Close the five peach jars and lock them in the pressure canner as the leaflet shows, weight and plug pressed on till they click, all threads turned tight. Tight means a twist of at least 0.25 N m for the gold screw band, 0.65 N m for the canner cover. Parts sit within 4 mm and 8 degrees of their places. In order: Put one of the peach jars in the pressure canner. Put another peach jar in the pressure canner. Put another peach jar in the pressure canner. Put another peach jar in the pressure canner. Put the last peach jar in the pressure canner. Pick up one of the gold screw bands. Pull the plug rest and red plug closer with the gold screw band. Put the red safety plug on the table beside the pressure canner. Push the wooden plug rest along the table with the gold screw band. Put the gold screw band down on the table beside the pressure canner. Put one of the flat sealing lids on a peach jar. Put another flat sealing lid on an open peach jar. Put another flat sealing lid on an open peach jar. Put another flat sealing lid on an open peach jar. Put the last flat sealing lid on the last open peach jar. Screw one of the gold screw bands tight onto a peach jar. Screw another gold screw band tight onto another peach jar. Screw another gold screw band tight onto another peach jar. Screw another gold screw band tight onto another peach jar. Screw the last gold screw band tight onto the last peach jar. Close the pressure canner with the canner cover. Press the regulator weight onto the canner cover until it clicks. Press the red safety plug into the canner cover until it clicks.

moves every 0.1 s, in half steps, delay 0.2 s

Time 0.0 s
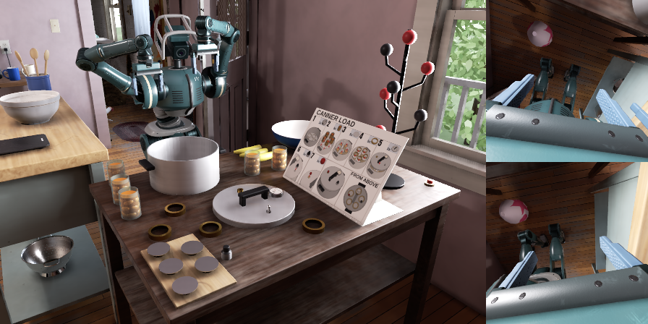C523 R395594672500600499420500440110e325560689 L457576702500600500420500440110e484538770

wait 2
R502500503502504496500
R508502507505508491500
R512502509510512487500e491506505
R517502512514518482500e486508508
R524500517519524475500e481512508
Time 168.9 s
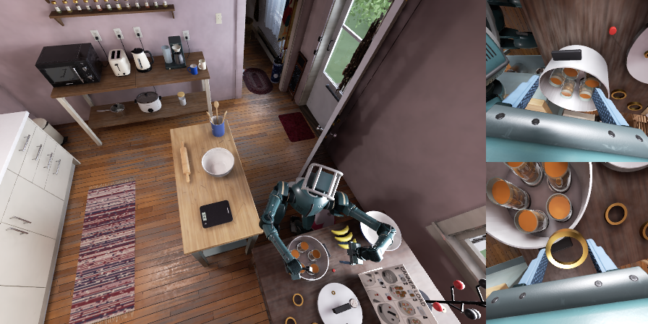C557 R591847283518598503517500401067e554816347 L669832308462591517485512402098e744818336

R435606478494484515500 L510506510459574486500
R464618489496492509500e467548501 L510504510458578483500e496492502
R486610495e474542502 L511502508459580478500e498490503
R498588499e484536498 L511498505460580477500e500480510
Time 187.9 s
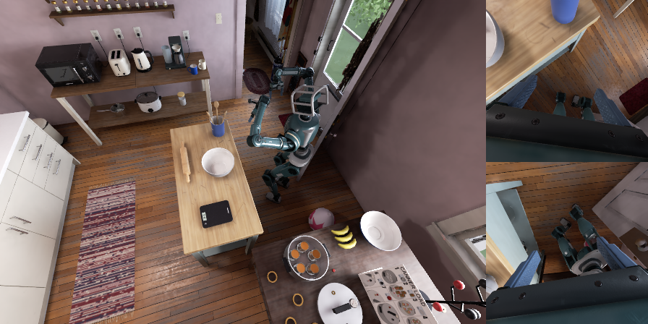C557 R588794623508598481592500539100e654755655 L534784545471594518553500585100e533764469

B509501495
B523501487
B539502478
R494504505498500499500 B550503472
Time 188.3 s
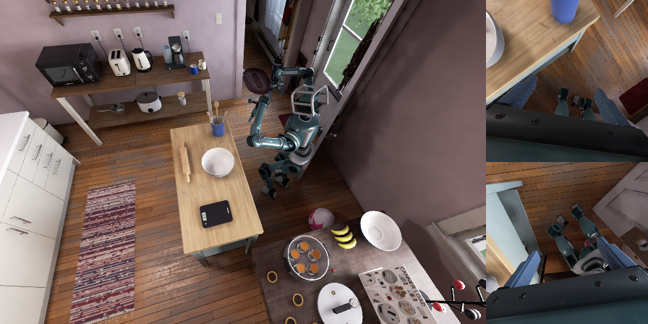C557 R588794623508598481592500538100e653755655 L534784546471594519554500584100e532764470

B556503469
B556502469
B550502472
R502500501 B539502478
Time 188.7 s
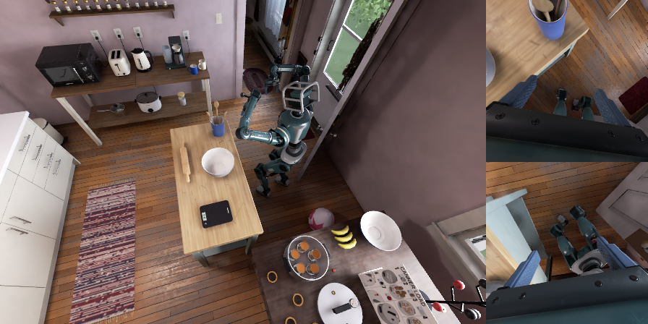C557 R577794637507598480595500531100e646755664 L518784564473594521560500580100e511764488

B524502486
hold
B501498501
B501496504
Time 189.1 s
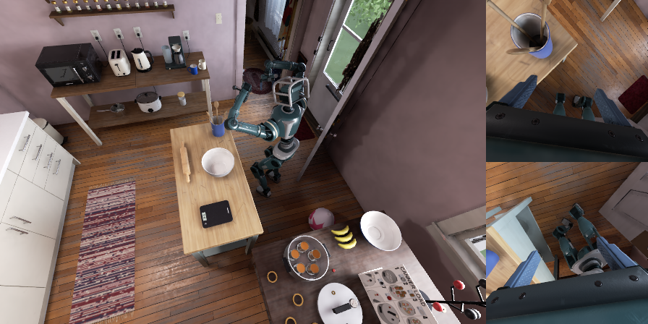C557 R569795650506598480597500525100e639755672 L504785582475594522565500576100e493764505

B504494505
B506492505
B509490507
B511488509
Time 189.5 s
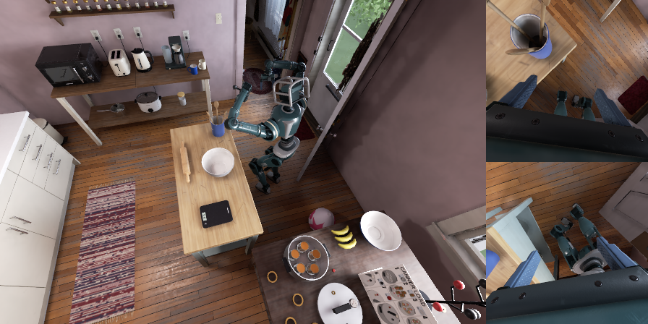C557 R569794651505598480597500525100e639755674 L505784582474594522565500576100e493764506

B512486510
B514483511
B516481513
B517480515
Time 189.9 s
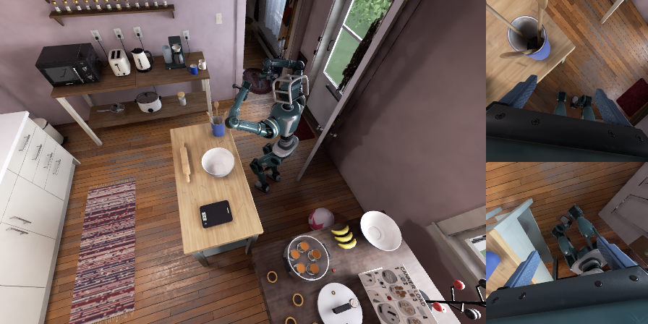C557 R567794657506598480596500528100e636755681 L504784586474594522563500578100e495764510

B518478516
B520476517
B522474518
B523473520
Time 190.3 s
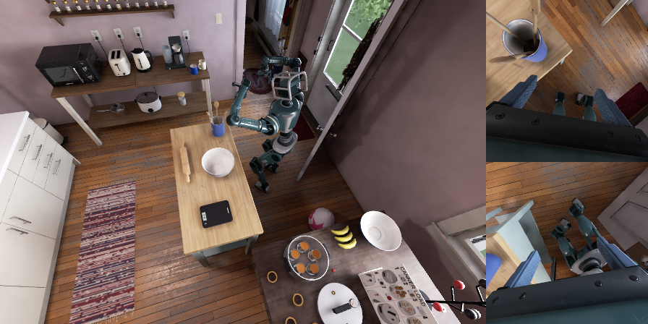C557 R562794666507598480595500532100e631755693 L503784592473594521560500580100e497764516

B524471521
B525470522
B527468523
B528467524
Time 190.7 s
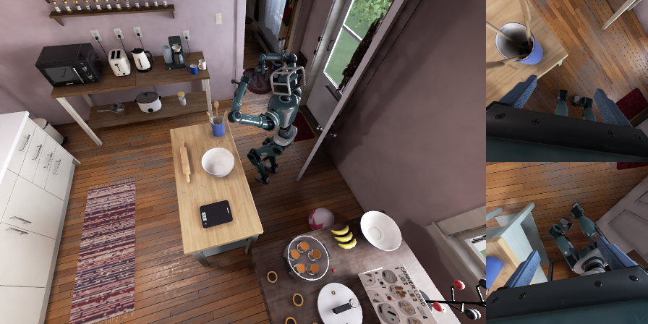C557 R556794678508598481593500537100e623755709 L501784601472594519555500584100e499764525

B529466525
B530465525
B531464526
B532463527
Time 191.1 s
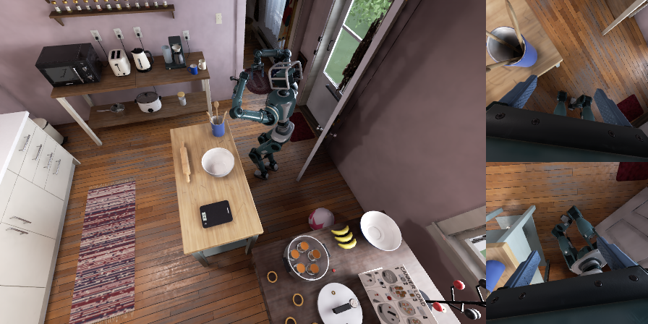C557 R547794693509598481590500544100e612755728 L498784612470594517549500587100e502764536

B532462528
B533461528
B533460529
B534460529
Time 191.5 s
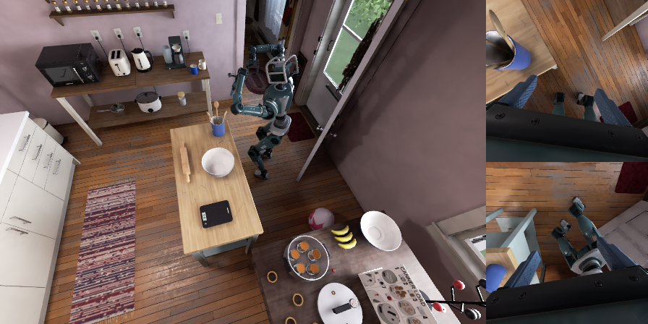C557 R536794708511598482586500551100e597755749 L494784624469594514542500591100e503764548

B534460529
B535460529
B535460529
B534459529
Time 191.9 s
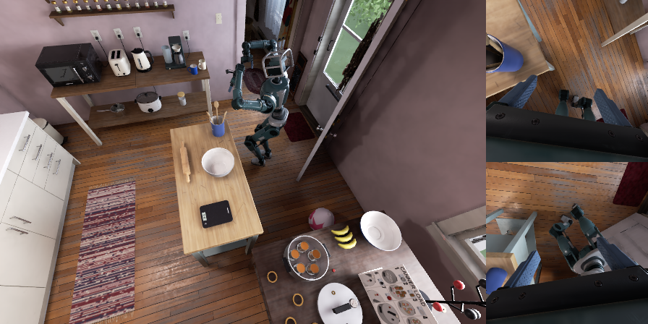C557 R523794724512598483581500558100e581755769 L488784636468594512534500594100e504764561

B534459529
B534460529
B534461529
B534461529
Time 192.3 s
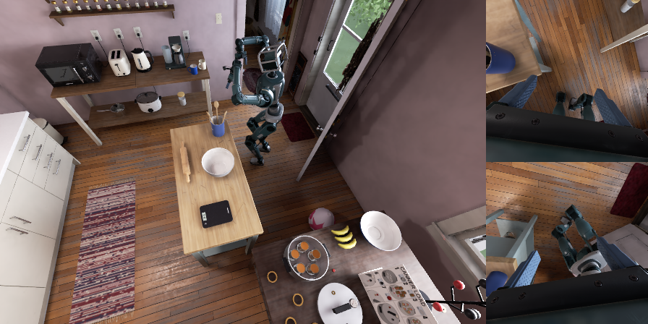C557 R509794739514598484576500565100e562755789 L481784648467594509525500597100e504764575

B533461528
B532462527
B531463527
B531464526
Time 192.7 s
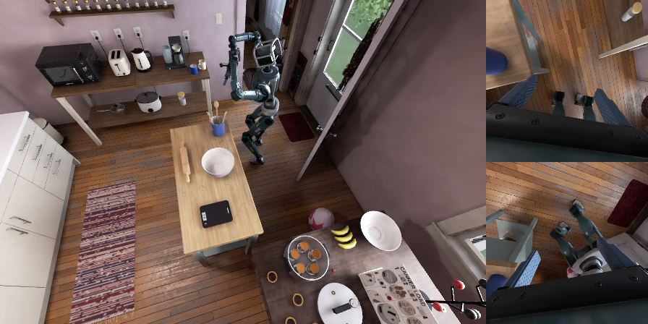C557 R493794751515598486570500571100e542755806 L473784659466594506517500599100e502764588

B530465526
B529466525
B528467524
B527468523
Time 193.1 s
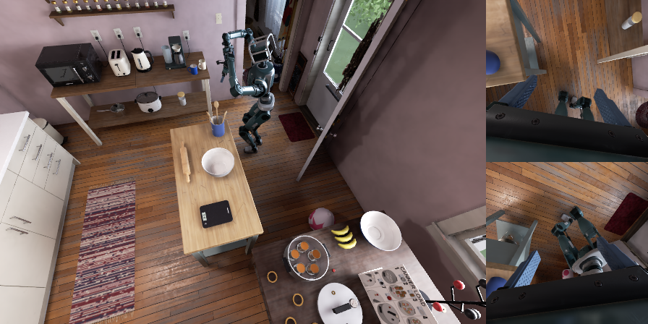C557 R478794762516598487565500576100e522755821 L465784669466594503509500600100e499764600

B525470522
B524471520
B523473519
B521475518
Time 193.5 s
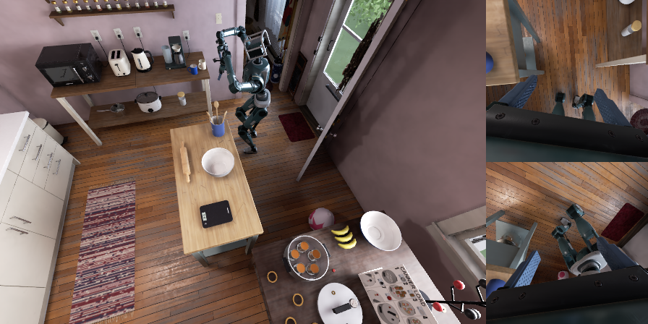C557 R464795771517598488559500581100e504755832 L458784676466594501502500600100e497764610

B519476517
B518478516
B517480515
B515482513
